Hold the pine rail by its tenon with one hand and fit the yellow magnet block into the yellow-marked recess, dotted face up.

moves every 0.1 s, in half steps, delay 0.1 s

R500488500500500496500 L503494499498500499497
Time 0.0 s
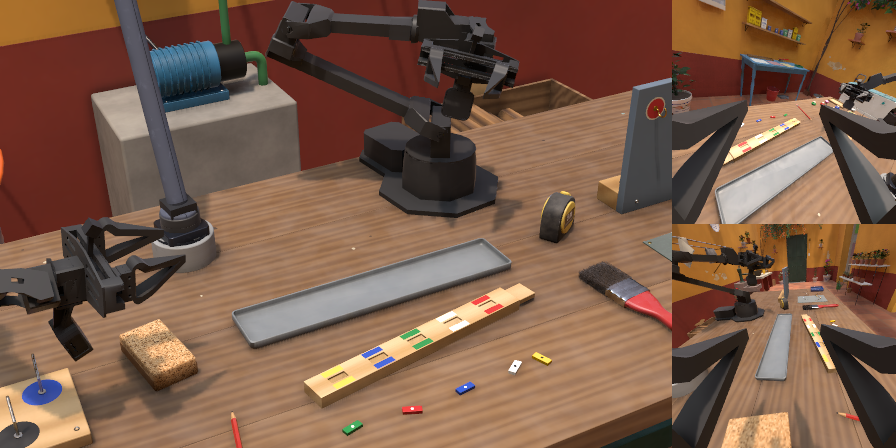C530 R447643485584509554554501416066 L541628558474508404405482524066

L505502487508504497500
L511512470525510490494
L516530446545522477500
L515546427562536461494
L512560413567548447500
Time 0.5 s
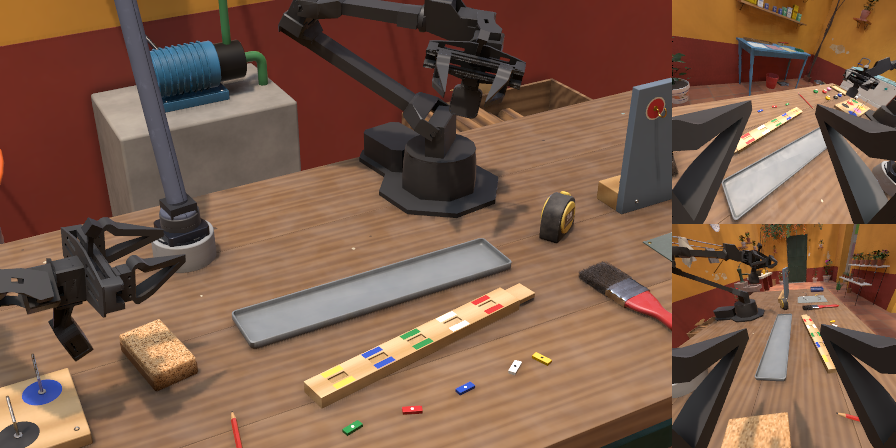C530 R447643485584509554554501416066 L542631554469524408405484527054

L508566405567558436495
L508568400559566428500
L511568399550572425495
L512566402542576424500
L514566407536580424495
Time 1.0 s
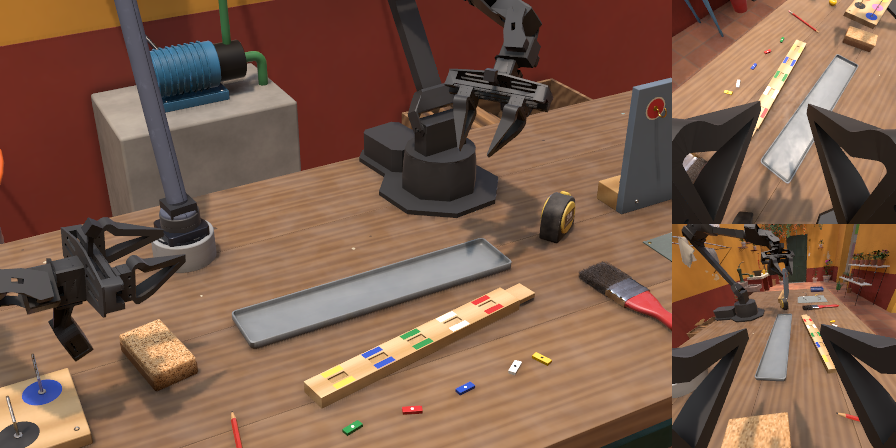C530 R447643485584509554554501416066 L544643539460569440417502556042

L516564408530584426500
L520566409524586426495
L523566406519588428500
L524564404512588430500
L524564402507590432500
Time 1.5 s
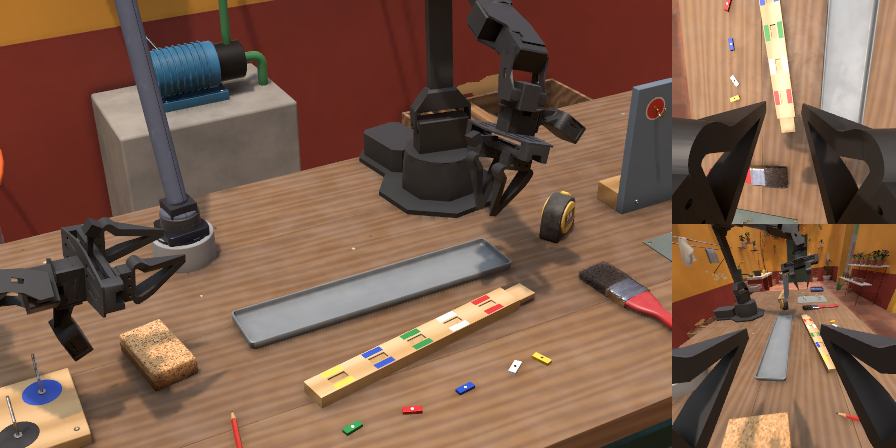C530 R447643485584509554554501416066 L548659520482596478471516594032

L524564402502592432500
L526564403499596435500
L525566407498596437497
L525568417498592444500
L523570434499584452500
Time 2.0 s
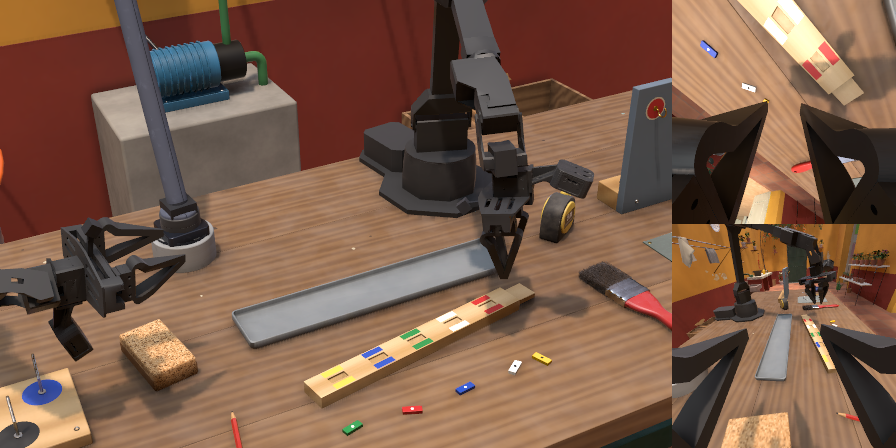C530 R447643485584509554554501416066 L554673504514598483540510591029

L521560444496564464500
L521544450495540479500
L519530460495518490500
L518520470
L516508474494502498500
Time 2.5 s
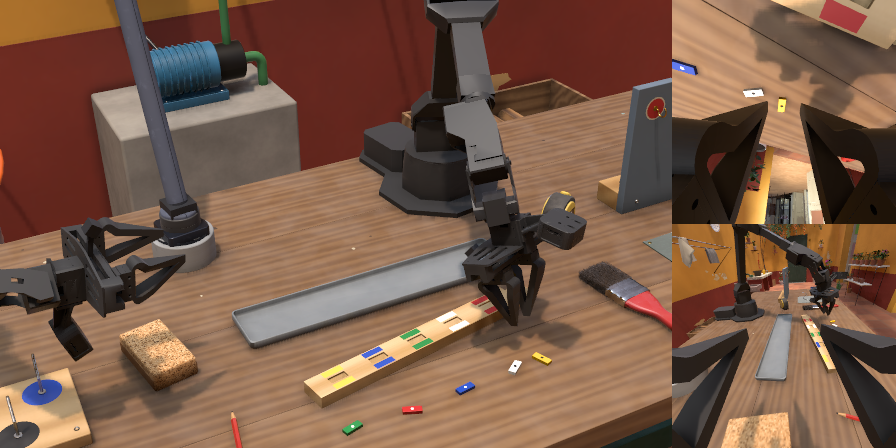C530 R447643485584509554554501416066 L558684495525594476569500572029

L514502480
L508498484
hold
hold
hold
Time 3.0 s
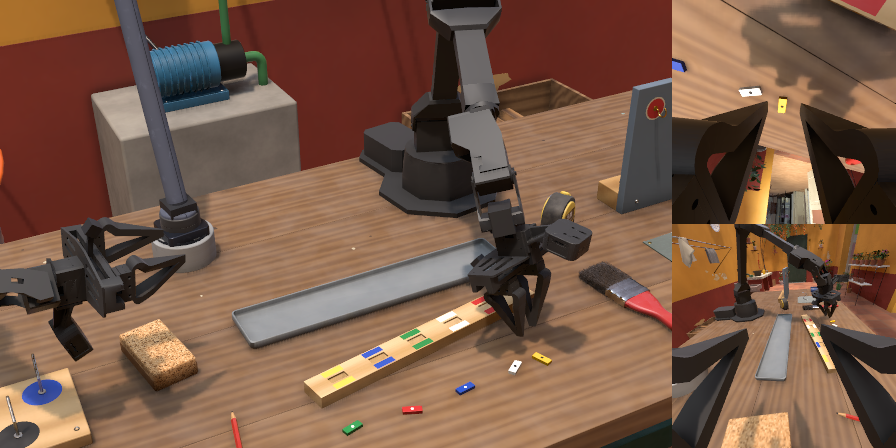C530 R447643485584509554554501416066 L559687494525594476569500572029

L512498481496502499497
L518508475497504497495
L525518469
L525520467497506497500
L525518469
L522514470497504497500
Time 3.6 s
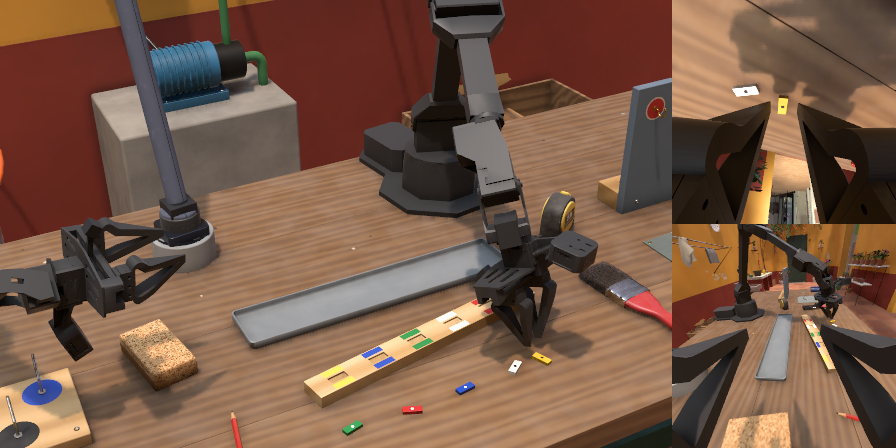C530 R447643485584509554554501416066 L561690491526594476570499571024

L519510473
L515504478
L512498481
hold
hold
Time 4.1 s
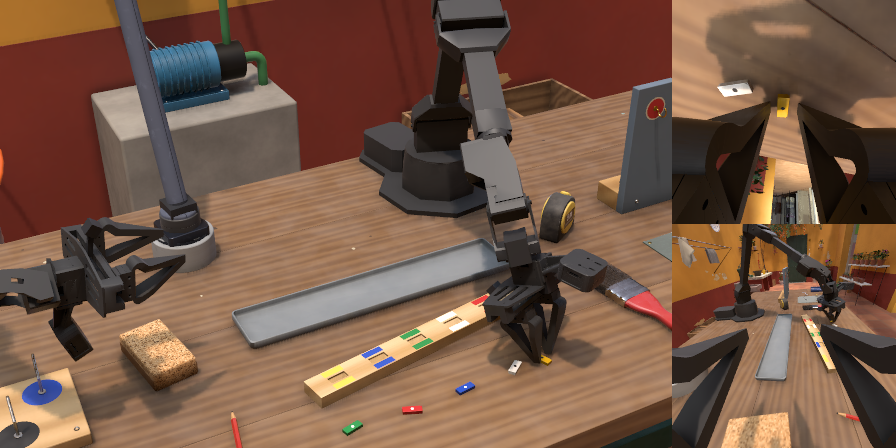C530 R447643485584509554554501416066 L564694489526594476571498570025

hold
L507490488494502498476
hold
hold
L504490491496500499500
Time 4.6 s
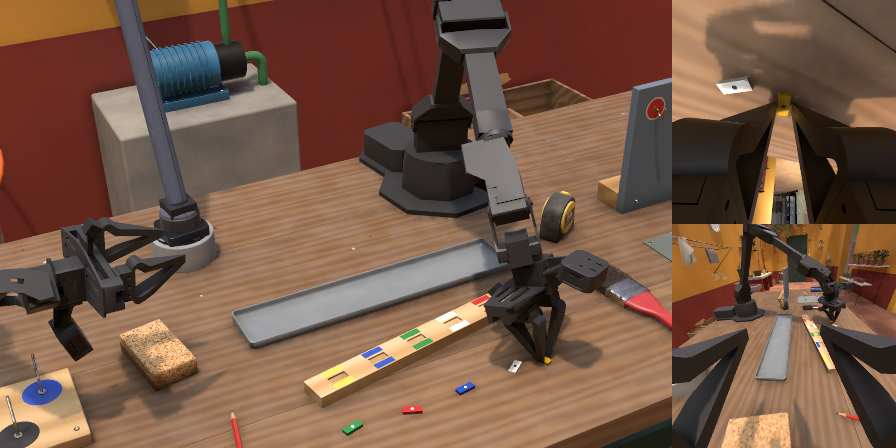C530 R447643485584509554554501416066 L564694488526593476572498570014

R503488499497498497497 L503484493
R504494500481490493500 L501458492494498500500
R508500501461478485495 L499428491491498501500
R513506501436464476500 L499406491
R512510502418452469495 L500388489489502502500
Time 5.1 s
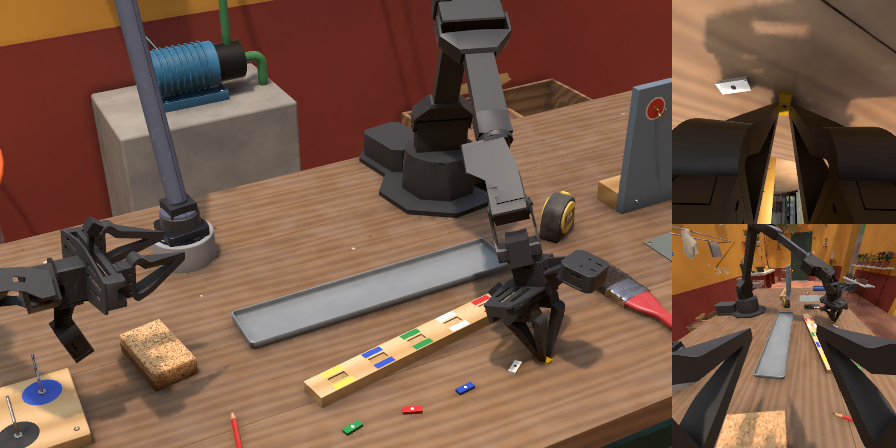C530 R447643486582510556556497417059 L565695488526593476572498570009

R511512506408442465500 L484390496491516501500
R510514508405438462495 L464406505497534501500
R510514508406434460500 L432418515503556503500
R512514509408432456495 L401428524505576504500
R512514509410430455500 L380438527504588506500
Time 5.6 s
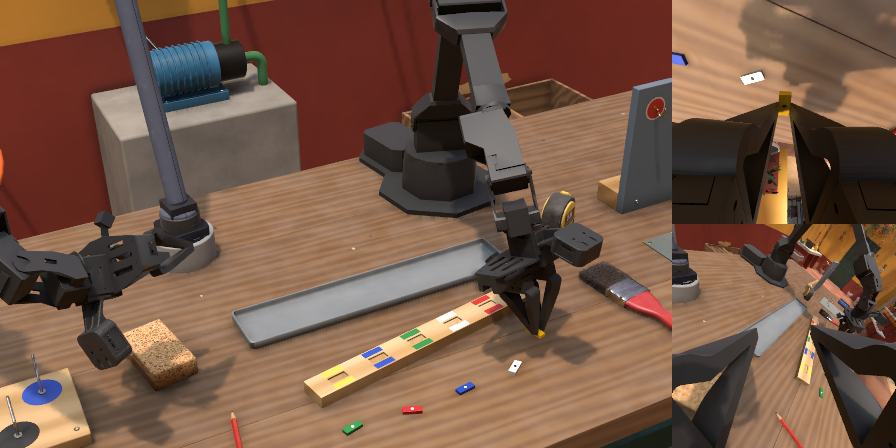C530 R448647487562534571573442463048 L560684490522595476581496558009

R514514508413430454495 L370446527500594506500
R515514506415428455500 L365456528497596507500
R518514505415428453495 L362462531495596509500
R518512505415426453500 L362468531491596507500
R518512505417424453495 L362476531488596508500
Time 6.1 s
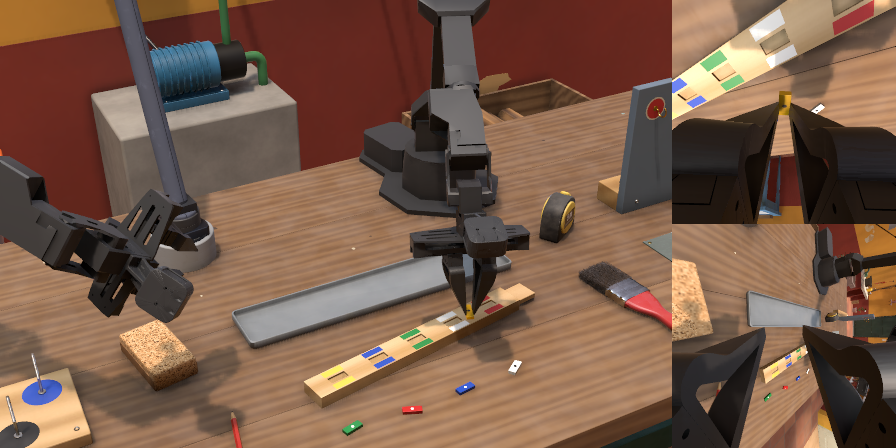C530 R450651488544558569555422530034 L539681496504597476600497505009

R518510505419422454500 L362498531490596509500
R518508503419420454500 L365516528490594509500
R518494503418418452500 L378522518488584510500
R518480503418418452500 L390526507488574508500
R514482503419418454500 L410524500488554508500
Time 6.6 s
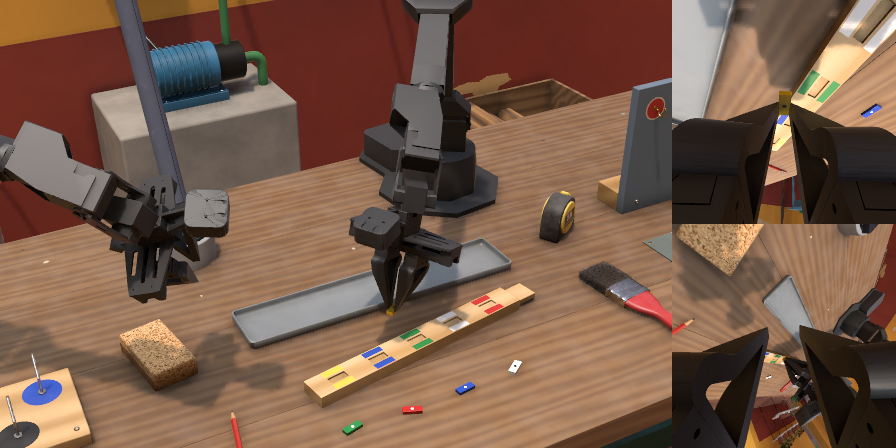C530 R452656489533580551501446584028 L514683502483596477582501442009

R511488504423420460500 L430518493489538506500
R511498506440436471500 L448510485
R512510507461458483500 L462508481
R511510506480478490500 L472506483495504502500
R509508505 L479502483
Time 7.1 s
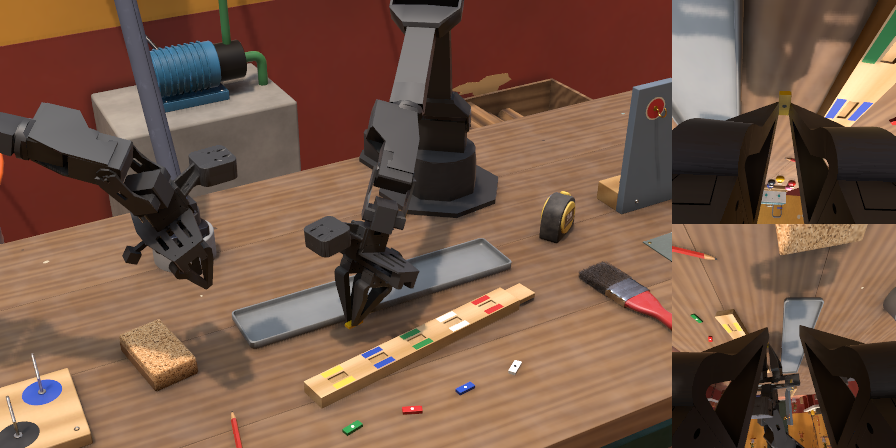C530 R454660489531592525445496584028 L499689502473594480559500419009

R507508505 L484498485
hold
L492490488
hold
L494490489
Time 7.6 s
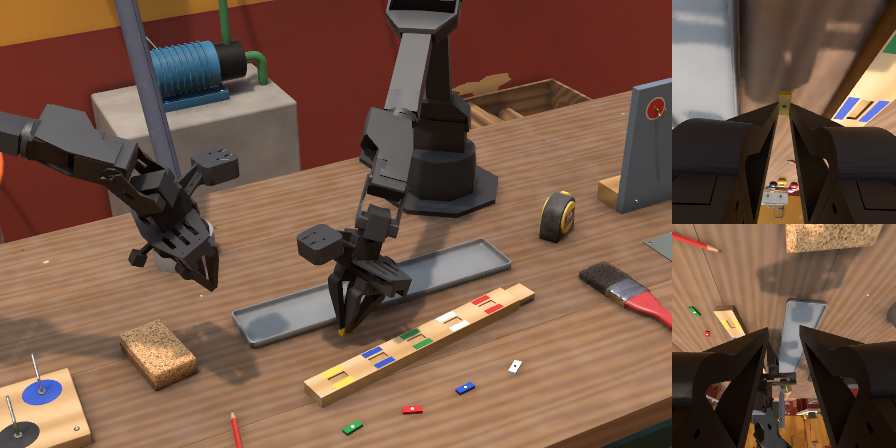C530 R455662490532592522442500581028 L497691502473594480558500419009

L490500486
L489510485
L487516484
L487514484496500500515
hold
hold
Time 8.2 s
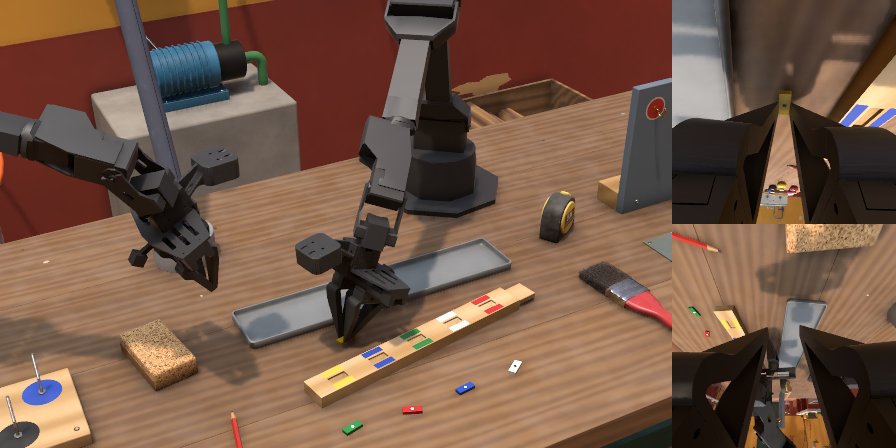C530 R455662490532592522442500581028 L497694501473594480559500419014

hold
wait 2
L494460487493500502500
L497432486490500503500
L497410486
L499390487489500502504
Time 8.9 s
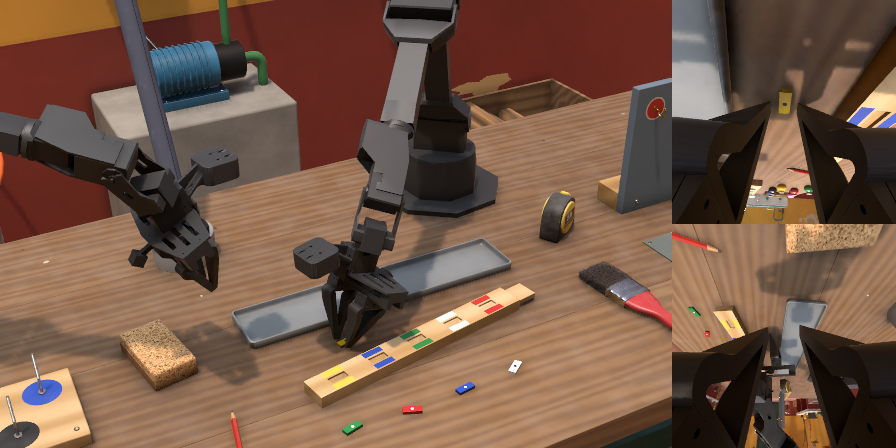C530 R455662490532592522442500581028 L496695501473594480558500419024

L515386495489500502500
R507496503 L541390511492500499509
R529498502500500496500 L579394528494498500500
R558502505 L615400546496498500507
R593514510 L645412557
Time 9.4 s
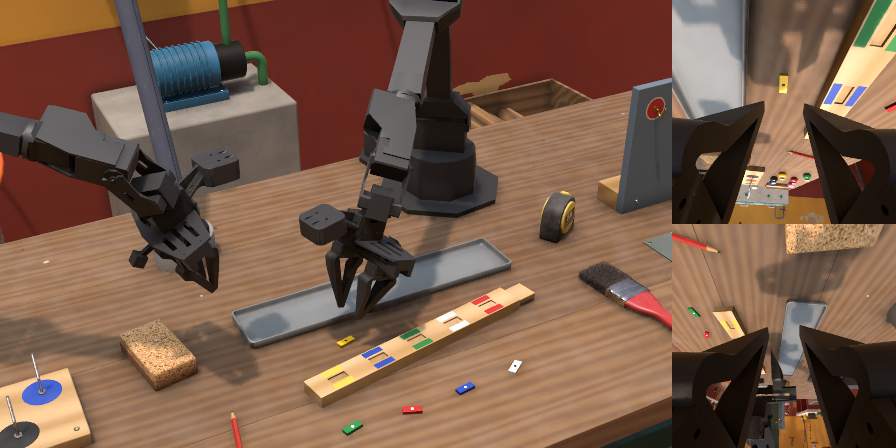C530 R455662490531592522442500581028 L501682503474595481558500419036

R616530516500500496500 L660426563496498500507
R631548522 L669442567
R634558525 L671458567496498499505
R624560528 L671470567
R609558529 L667484568
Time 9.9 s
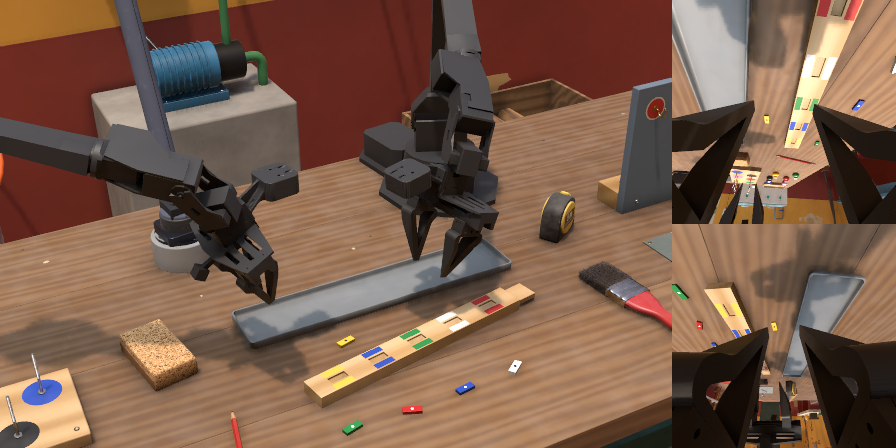C530 R475670492532592522442500582028 L530674515475595483557500418054

R588548527500500496500 L653508560497496503500
R572538525500500494500 L632532552499496504500
R554524521 L601544538
R540514518 L571554527
R529504513 L543552516
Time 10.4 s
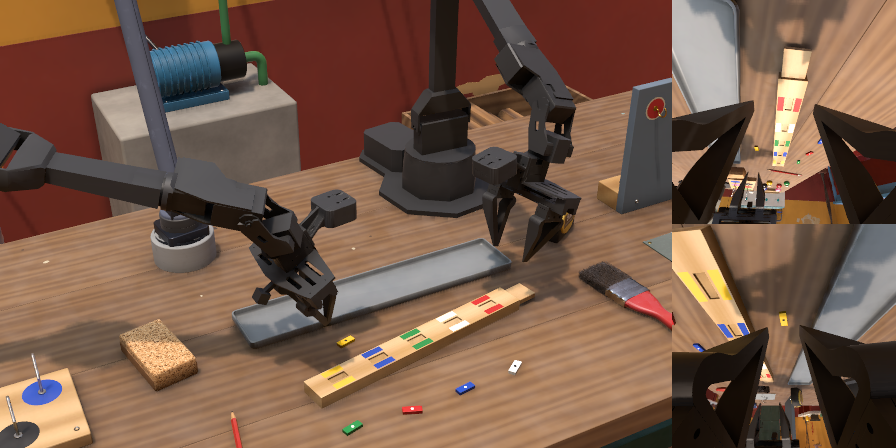C530 R490682497532592522442501582028 L558677526474595482557500418054

R522498510 L522544509
R517492506 L506534502499498502500
L497524497
L495516496
hold
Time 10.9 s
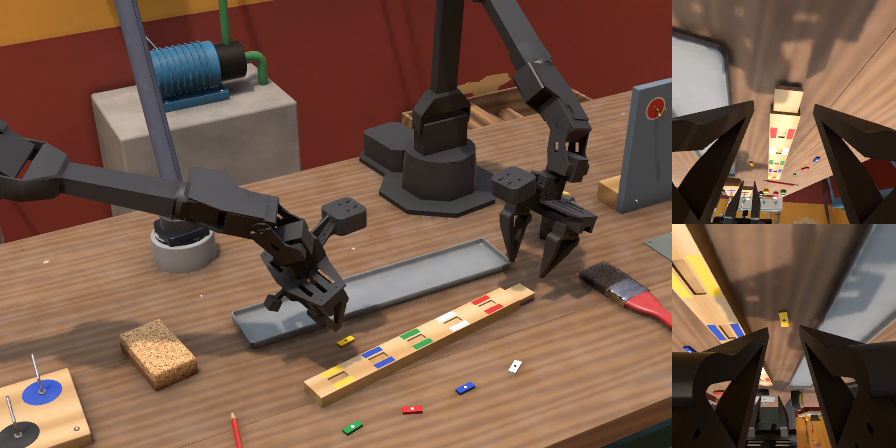C530 R493685498532592522442501582028 L563685528474595482558501419054

hold
hold
R514494508499496497497 L496508488498504499496
R518506513500492500494 L495514479496504499492
R523518519499488502500 L493522474497506497500
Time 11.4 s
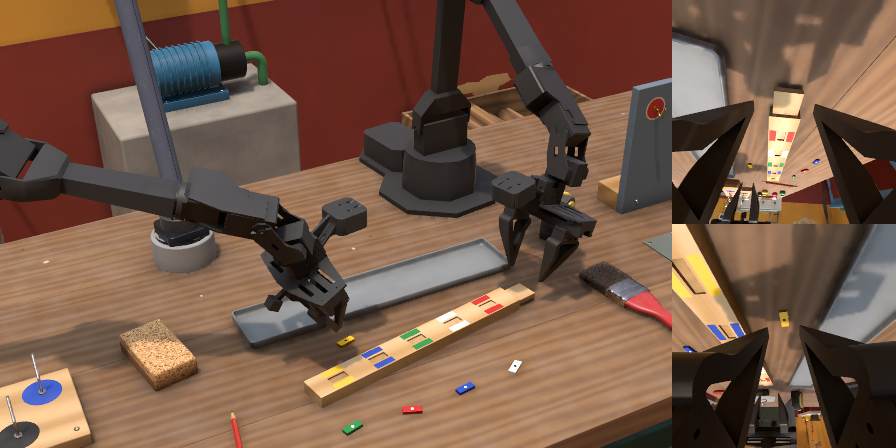C530 R493685498533592522442501582025 L563687528473595482558501419053

R524522520499488502500 L491522473497508497500
R524518520499490502500 L490520475
R525514518 L491518477497506497500
R522506515 L493514478
R519502512 L494510481
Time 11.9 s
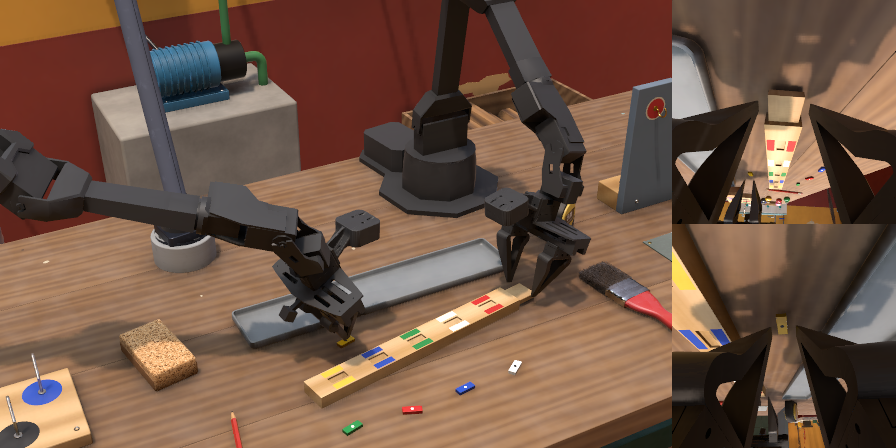C530 R496692501527593523437499578022 L561692525474595484555501416046

L496504483
hold
hold
hold
R509482504500500496478 L500494489496500500476
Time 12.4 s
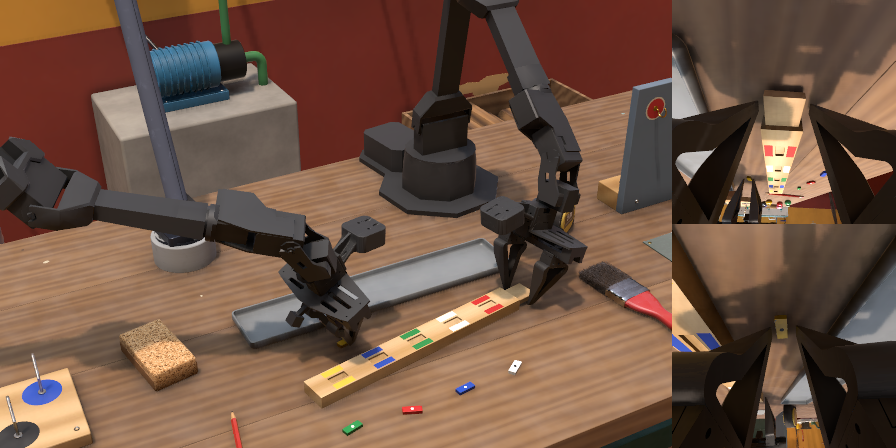C530 R498695502527593524437499577022 L560694524474595484554501416046

hold
L502494490
hold
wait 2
R509474504 L504494491498500499500
R511438504499500491500 L504500495
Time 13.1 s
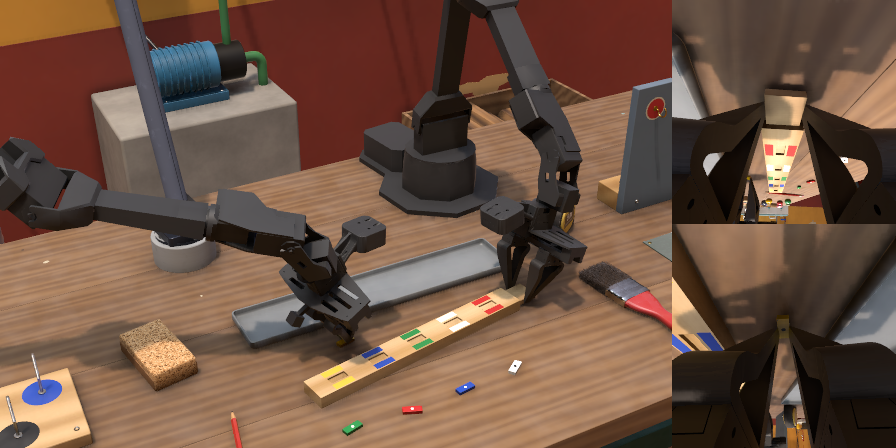C530 R498695502527593523437499577009 L560694524474595484554501416032

R514398503499500485500 L503504497501500498500
R515376501 L505508498503500499500
R512356496 L504510500
R499356468498502484500 L504512500
R483374432492504488500
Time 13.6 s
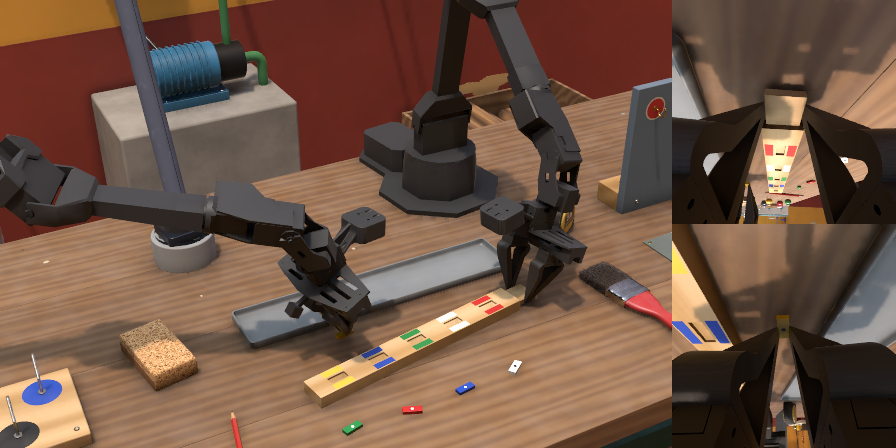C530 R498690502527594523437499577009 L560694524474595484554501416031

R472394389487506489500 L504512500503500499500
R464412364483508489500
R467428368485508490500
R475444386486508491500
R491478422489506494500
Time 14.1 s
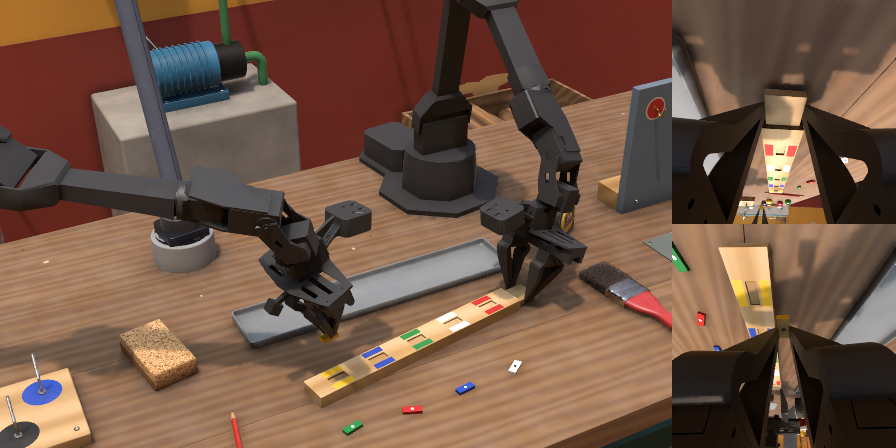C530 R492681484527595515439505579009 L560694524474595484554501416031

R508508456493504497500
R517514483
R520520499497500497500
R518510503
hold
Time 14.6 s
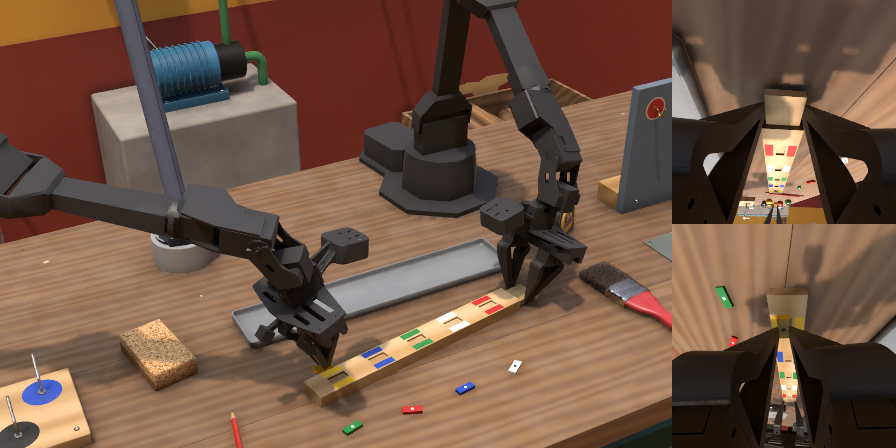C530 R491684475527596510440508580009 L560694524474595484554501416031

hold
hold
R511494504
R512504507498502495500
R515514510
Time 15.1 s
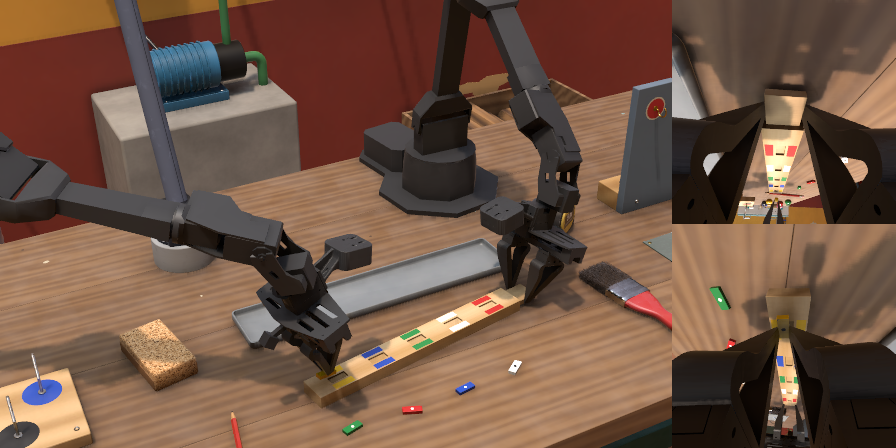C530 R492686475527596510440508580009 L560694524474595484554501416031

R514518514497502497500
R512516513
R512508513497500497500
R511496515
R509490521
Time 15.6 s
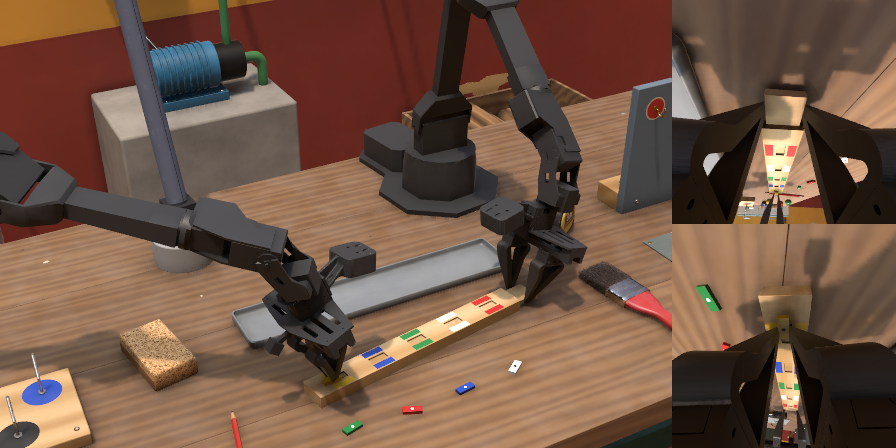C530 R493690476528596508442510581009 L560694524474595484554501416031

R510494523504500495500
R512500524508500495500
R516500521516502491500
R515500516518500492500
R513500511515500493500
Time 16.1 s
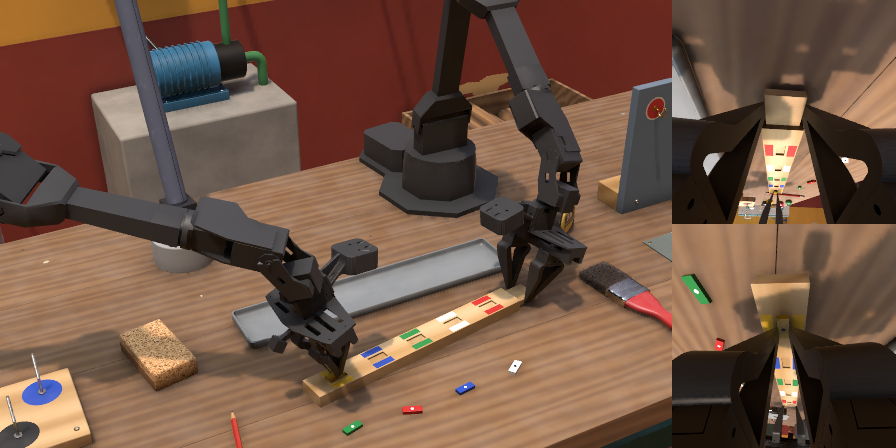C530 R495690479530595511442508581009 L560694524474595484554500416032

R508498507510500495500
hold
hold
R509468499498500493500
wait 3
R509468499500500494500
hold
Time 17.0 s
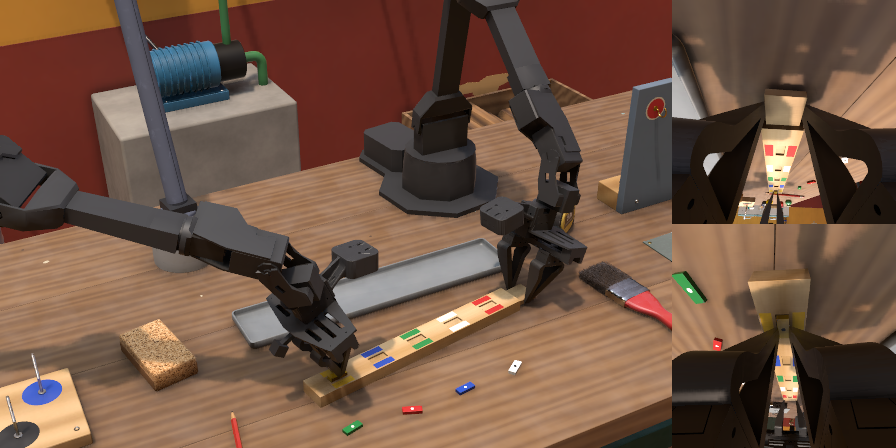C530 R495690479531594516443505582009 L560694524474595484554500416031

hold
hold
R509468499500500494515
hold
hold
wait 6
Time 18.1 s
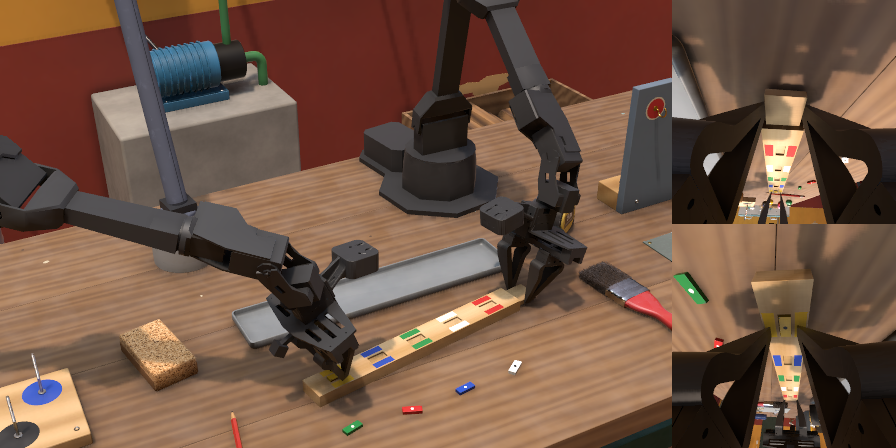C530 R495690479531594516443505582024 L560694524474595484553500415031

hold
R511432504499500491500
R515394506499500487504 L504512501503498499519
R512368507498500484500
R506348507498498482515
R486334503498500484500 L499506502
R464332499499500487512
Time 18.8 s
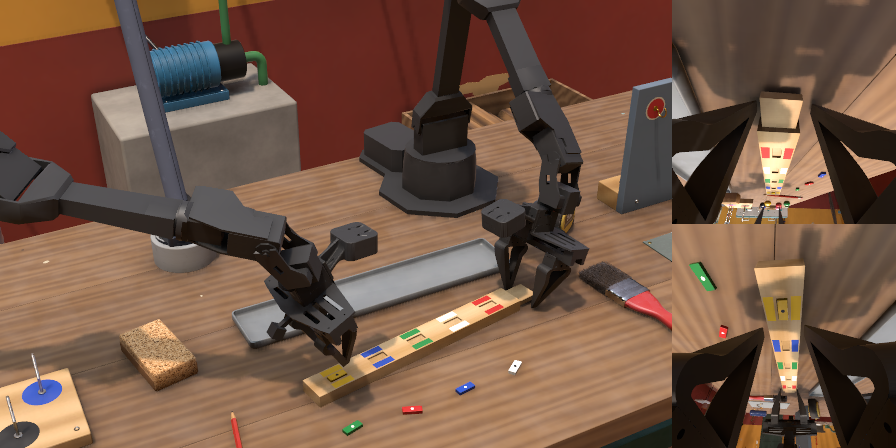C530 R495682479531594516443505582039 L561695523475595483554500416049

R445340498
R432358500 L499500504
R432380498 L500472500498502499500
R438402500 L502440494494504498500
R455422500 L504412491491502496500
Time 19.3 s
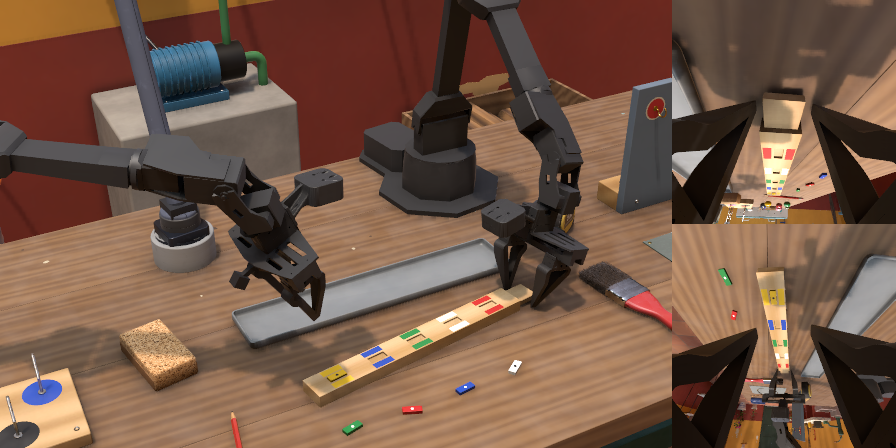C530 R484665480532594516443505582048 L560695524474596485554501416051

R475436499 L505388491
L500378511491500496500
L494376534
L491380552494500498500
L487392561
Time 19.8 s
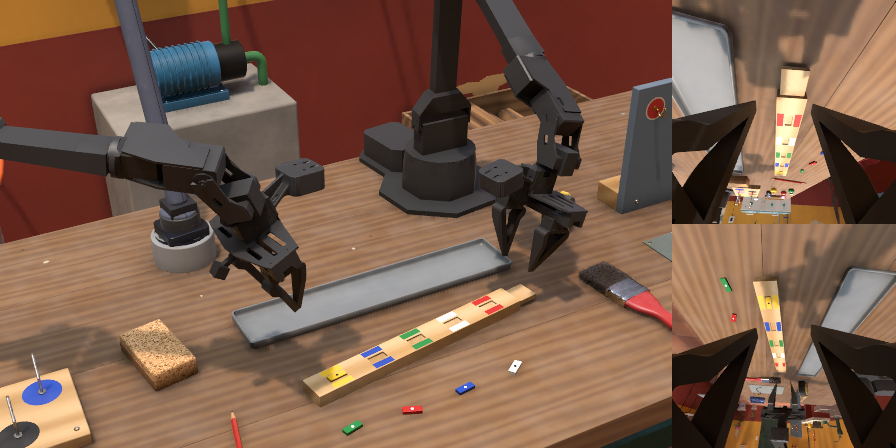C530 R480662480531594516443505582048 L559679527474595485553501415050

L488416566
L487438561
L492456544
hold
hold
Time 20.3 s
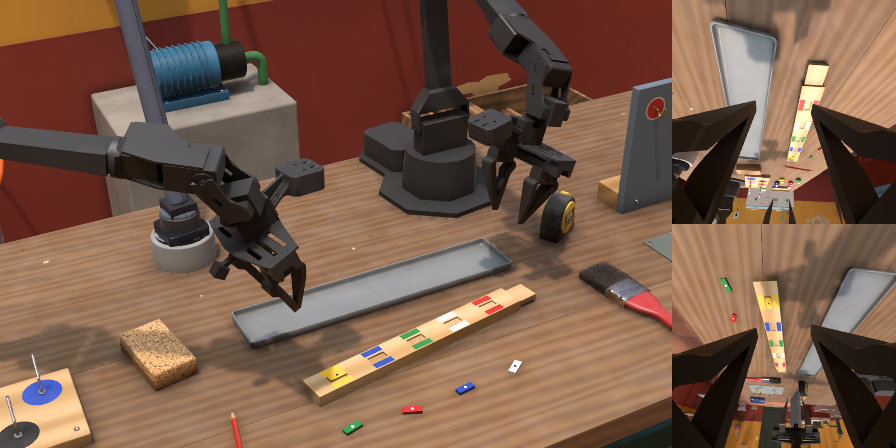C530 R480662480531594516443505582048 L557667538474595485553500415050

hold
hold
L501486503
hold
hold
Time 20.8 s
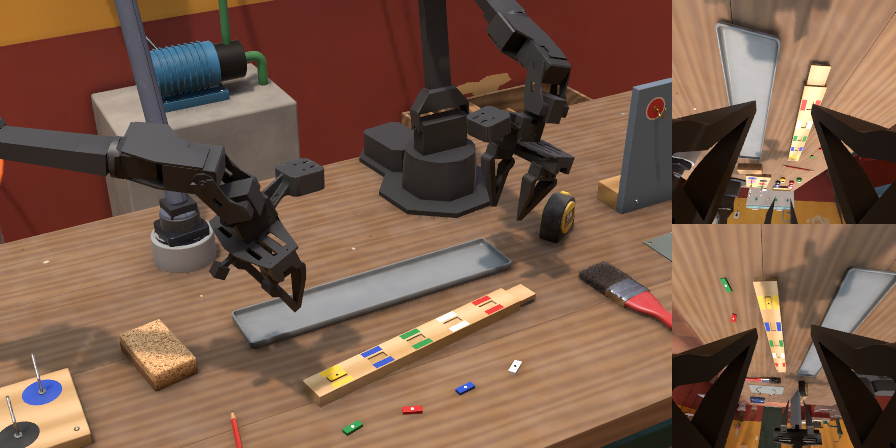C530 R480662480531594516443505582048 L557667539474595485553501415050

hold
hold
hold
hold
hold
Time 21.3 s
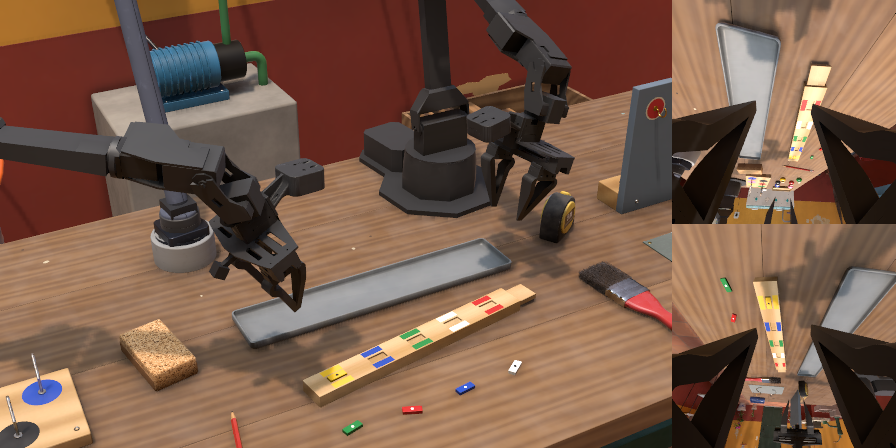C530 R480662480531594516443505582048 L557667539474595485553501415050

done
